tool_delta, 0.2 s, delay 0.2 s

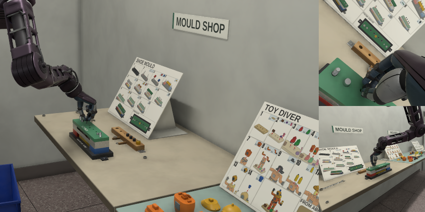R -260 497 1587, 0 100 1, 87 -1 48, 4, tips 12 30 105, 20 46 106, 5 47 106, -8 35 50, -18 34 45. Base. Camera 594, 1 27 96, 100 -4 0

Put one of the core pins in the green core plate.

R499500505500500500496t501508498i499495499m500497498r500500500l500500501 B500500500
